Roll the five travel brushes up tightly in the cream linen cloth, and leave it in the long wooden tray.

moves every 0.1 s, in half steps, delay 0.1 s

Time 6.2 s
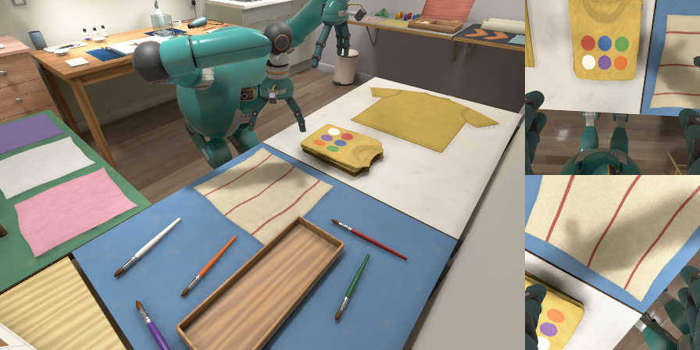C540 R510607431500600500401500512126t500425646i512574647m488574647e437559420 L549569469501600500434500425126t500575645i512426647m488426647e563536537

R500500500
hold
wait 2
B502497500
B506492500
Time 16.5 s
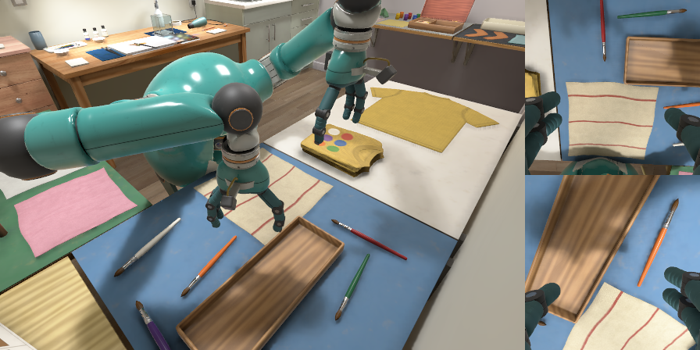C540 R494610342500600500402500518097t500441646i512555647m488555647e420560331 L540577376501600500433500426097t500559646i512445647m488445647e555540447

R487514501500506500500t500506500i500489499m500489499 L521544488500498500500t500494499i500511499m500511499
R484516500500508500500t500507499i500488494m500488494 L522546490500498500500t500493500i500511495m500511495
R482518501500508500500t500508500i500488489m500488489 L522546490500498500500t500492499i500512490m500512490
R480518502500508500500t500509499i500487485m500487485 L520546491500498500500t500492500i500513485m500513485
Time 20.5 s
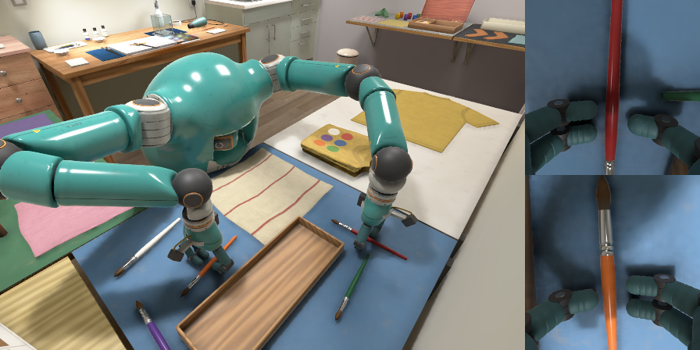C540 R471649344500600500414500551023t500479629i512519630m488519630e399572333 L565648363500600500439500421025t500522629i512479630m488479630e568578437

hold
hold
R500506500 Li500500501
R500510500 Lt500501500m500500501
hold
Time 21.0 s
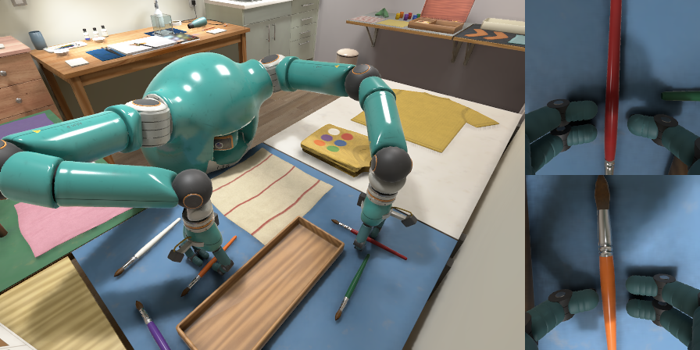C540 R471649344500600500414500551023t500479629i512519630m488519630e400572333 L565648363500600500439500421025t500522629i512479630m488479630e568578437

hold
R502502499t500505501i500496501m500496501 L500502500t500495500i500505500m500505500
R502500499 L500500500
Rt500505500 Lm500505500
R500500500t500504500i500495500m500495500 Lt500497500i500505500m500505500
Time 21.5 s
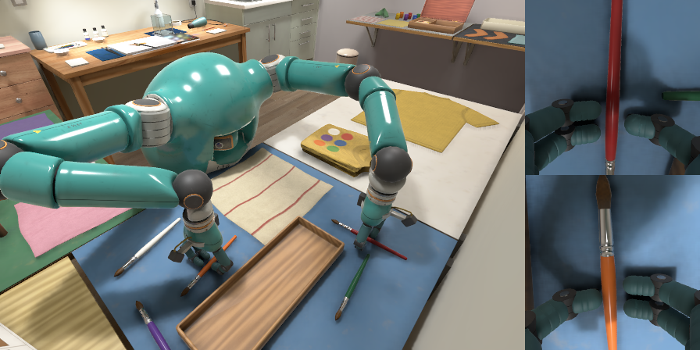C540 R471649344500600500414500551015t500484630i512516631m488516631e400572333 L565648363500600500439500421017t500518629i512484630m488484630e568578437

Ri500495500m500495500 Lt500497500i500505500m500505500
R500502500t500503500i500495500m500495500 Lm500505500
Rt500501500i500495500m500495500 Lt500497500i500505500m500505500
Rt500500499i500499499m500500499 Lt500496500i500505500m500505500
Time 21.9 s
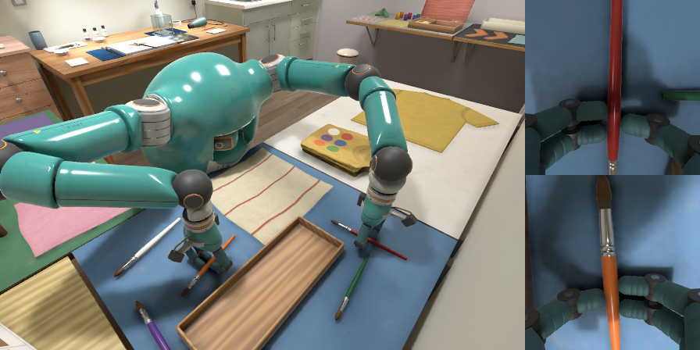C540 R471649344500600500414500551009t500486630i512512631m488512631e400572333 L565648363500600500439500421010t500515629i512488630m488489630e568578437

Rt500502498i500499499m500499499 Lt500501500m500505500
Rt500503497i500498498m500499498 Lt500500499i500500499m500501499
Ri500498499m500498499 Lt500498497i500501498m500501498
Rt500504498i500497499m500497499 L500502500t500495497m500501498
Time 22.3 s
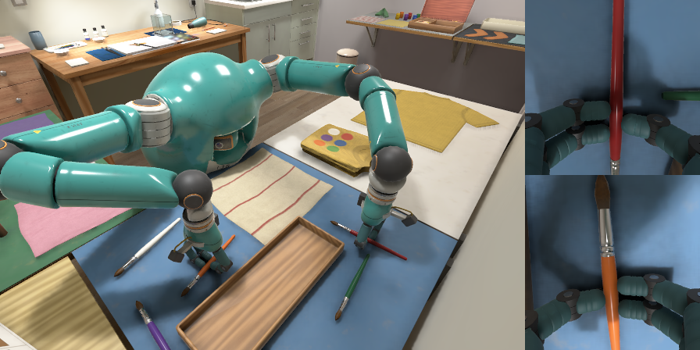C540 R471649344500600500414500551009t500486629i512512630m488512630e400572333 L565648363500600500439500421008t500516629i512490630m488491630e568578437

Rt500503499 L500502500t500495498i500502499m500502499
L500502500
Lm500503499
Lt500497499i500503499
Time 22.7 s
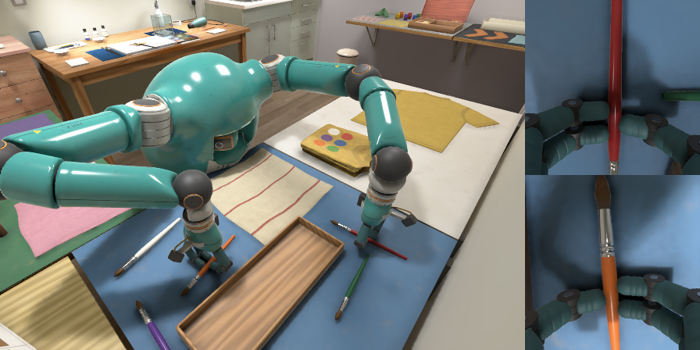C540 R471649344500600500414500551008t500486629i512511630m488511630e400572333 L565648363500600500439500421007t500514629i512490630m488490630e568578437

hold
hold
R500494500
R500484500
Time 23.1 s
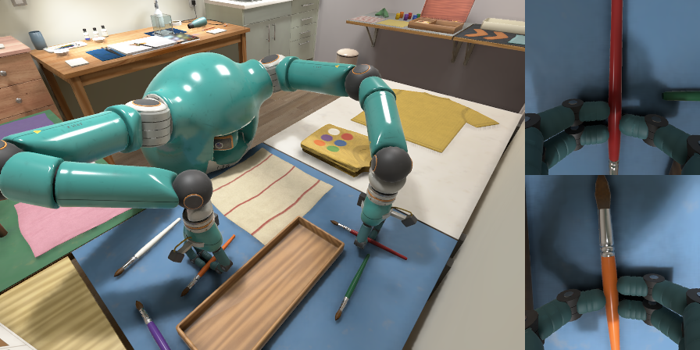C540 R471649344500600500414500551008t500486629i512511630m488511630e399572333 L565648363500600500439500421007t500514629i512490630m488490630e568578437

R501468502
R506452506
R523440528500504500500e520478498
R539440551501508502500 Le498494497
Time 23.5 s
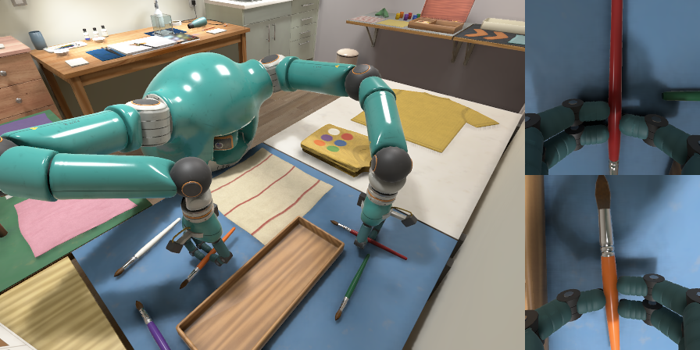C540 R473640347500600500414500552008t500486629i512511630m488511630e400569333 L565648363500600500439500421007t500514629i512490630m488490630e568578437

R555460570501508502500
R564484583502510499500
R567496588502510499500
R567500588502510499500
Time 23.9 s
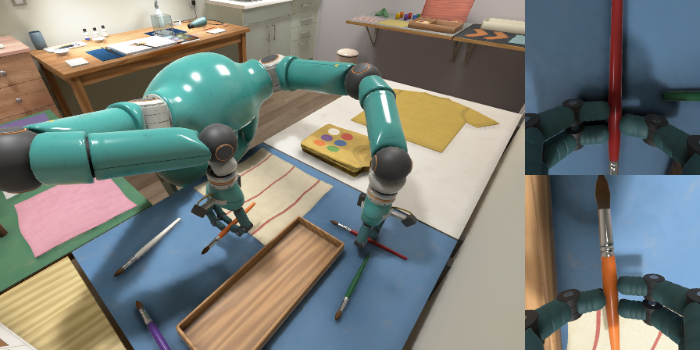C540 R486634363500600500418500558008t500486629i512511630m488511630e420564330 L565648363500600500439500421007t500514629i512490630m488490630e567577437

R569500587500510500500e621478501
R569500587500510500500e624476514
R567500588502510499500e621480525
R565504585502512499500e613486532
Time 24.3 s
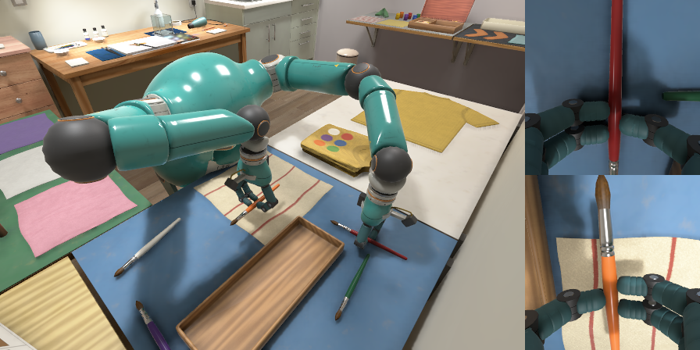C540 R500634382500600499423500563008t500486629i512511630m488511630e446560332 L565648363500600500439500421007t500514629i512490630m488490630e567577437

R563516581502510499500
R555532570502510499500
R533542545
R514544520
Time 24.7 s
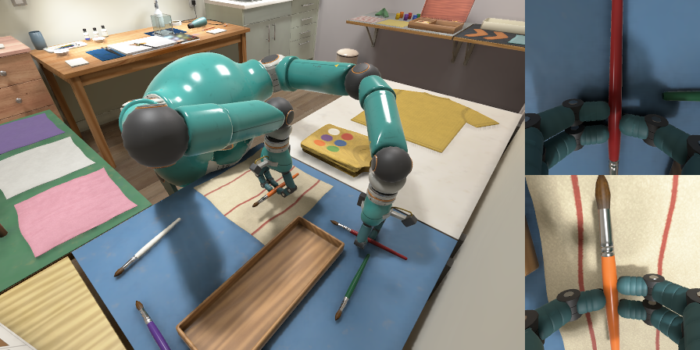C540 R511640397500600500427500569008t500486629i512511630m488511630e467561340 L565648363500600500439500421007t500514629i512490630m488490630e567577437

R505528504
R500508500500500500500
R499500498
hold
hold
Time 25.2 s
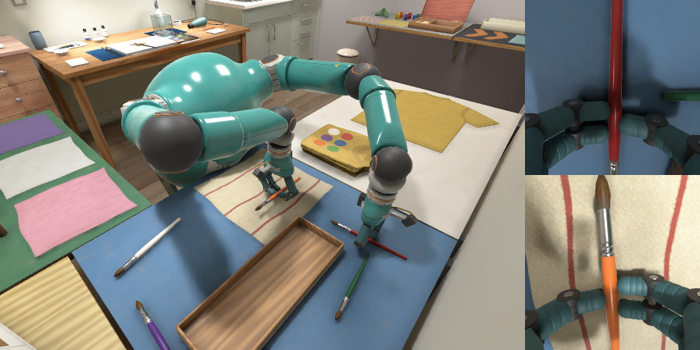C540 R511643397500600500427500569008t500486629i512511630m488511630e468563340 L565648363500600500439500421007t500514629i512490630m488490630e567577437

hold
R505510501
R510520506
R508522507
R506516506t500502500
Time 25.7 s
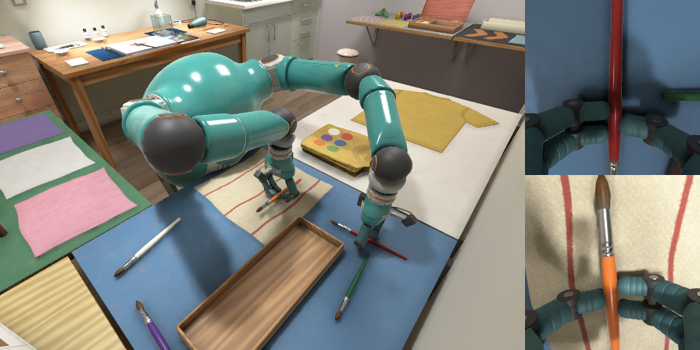C540 R513646398500600500427500569008t500486629i512511630m488511630e471565340 L565648363500600500439500421007t500514629i512490630m488490630e567577437

R504510502t500501500i500499500m500499500 L500496500
Rt500499500i500501500m500501500 L500486500
Rt500498499i500503500m500503500 L498468501
R500496500t500500499i500500499m500501500 L495452503500498500500
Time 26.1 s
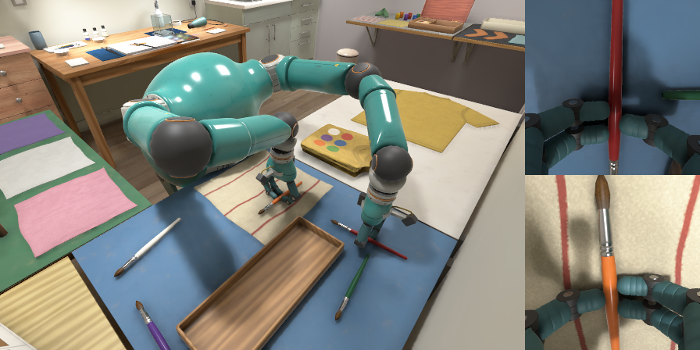C540 R513648398500600500427500569010t500485630i512512631m488512631e472566341 L565646363500600500439500421007t500514629i512490630m488490630e567575438

R500476500t500499500i500502500m500502500e492480502 L483448510500488500500
R497454495t500492501i500509500m500509500 L472454519500476500500
R485438479500494500500 L465468527500468500500
R474436459500486500500t500494500 L458480531500464500500
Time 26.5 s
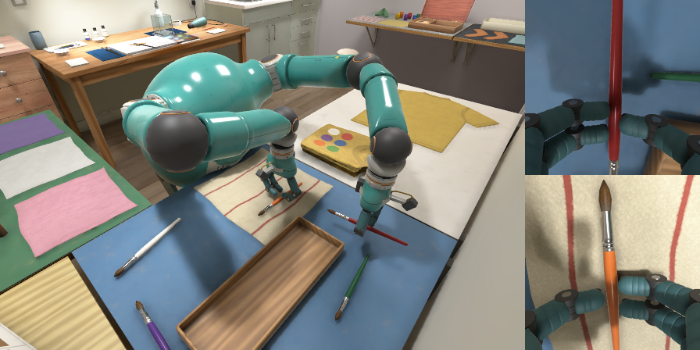C540 R513641397500600500427500568018t500481630i512517630m488516630e467561340 L561636366500600500449500414007t500514629i512490630m488490630e568568441

R463454440500476500500 L455490531500464500500
R454476429500468500500 L454494532501464502500
R451492424498464501500e409508467 L454498532501462502500
R453498423498462501500e409508474 L455500533503462501500
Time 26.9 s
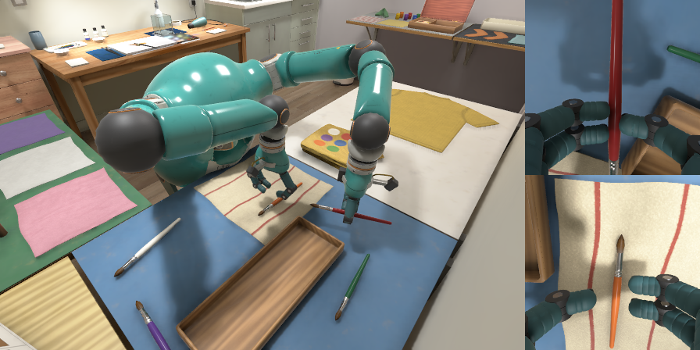C540 R504633384501600500415500553028t500477629i512522630m488522630e449560333 L551634373500600499473499404007t500514629i512490630m488490630e570563446

R451502424498462501500 L455500533502464499500
R452502426500464500500 L454500532500464500500t500497499i500503499m500504498e494474510
R452500426500464500500 L454498532501462502500e493470511
R451500424498462501500 L455500533501462502500
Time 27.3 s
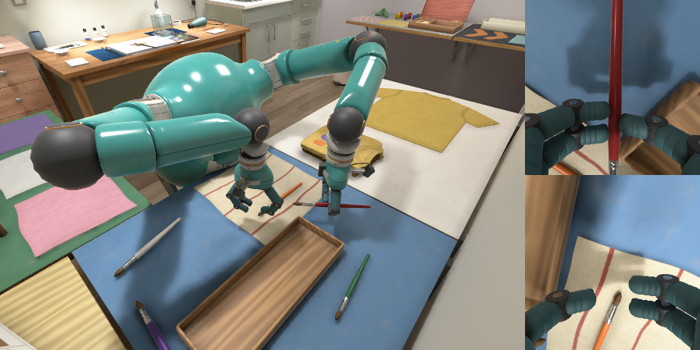C540 R494633368501600501404500528028t500477629i512522630m488522630e428564329 L541634380500600500501500400007t500514629i512490630m488491630e569557448

R452500426498462501500 L455500533500464500500
R452500426498462501500 L456500532500464500500
R454500425498462501500 L454498532501464502500
R453500423498462501500 L454498532501462502500
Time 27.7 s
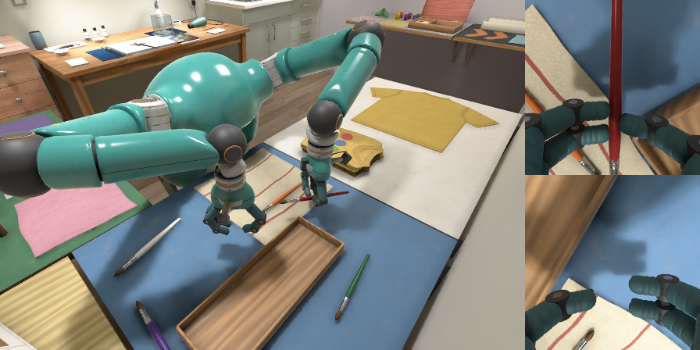C540 R484633352500600501400500501028t500477629i512522630m488522630e411567330 L532634387500600499528499404007t500514629i512490630m488491630e567552449

R451500424498464501500 L455500533503462501500
R452500426497464499500 L454500532502464499500
R452500426500462500500 L454502532500464500500
R452500426500462500500 L456504532500464500500
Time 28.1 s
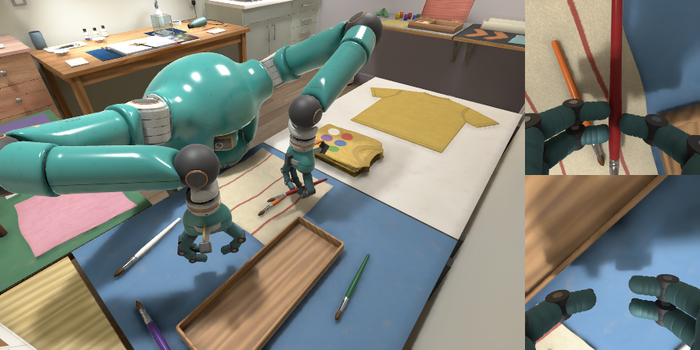C540 R474633336500600500403500474028t500477629i512522630m488522630e398570334 L522634394501600500552500415007t500514629i512490630m488491630e563547449

R451500424498462501500 L458506531501464502500e494498494
R452500426498462501500 L459510529501468502500e495502491
R454502425498462501500 L469522523501480502500
R454504425498462501500 L479530515500492500500
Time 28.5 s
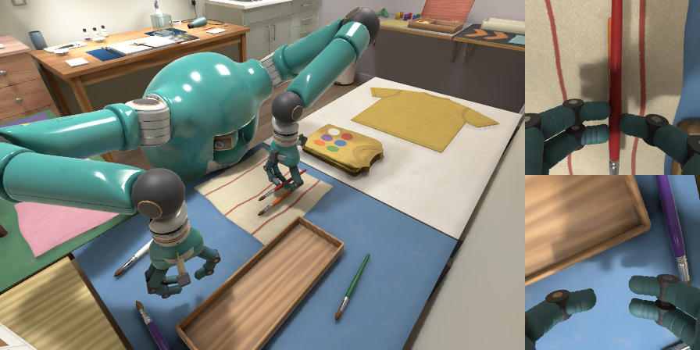C540 R464633320500600501414500448028t500477629i512522630m488522630e391570337 L513636401500600500571500430007t500514629i512490630m488491630e561547448

R453514428498466501500 L488522507
R459524434500472500500 L497508502
R472536456499484498500
R485540479497494499500
